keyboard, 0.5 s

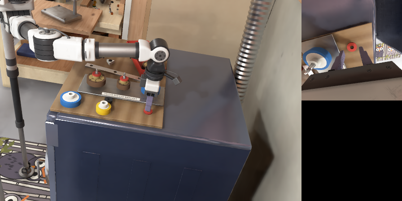R 99 722 963, -1 100 0, -9 0 -100, 45. Base. Camera 773, 9 59 80, 99 -15 0

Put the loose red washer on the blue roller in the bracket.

> f9 s1
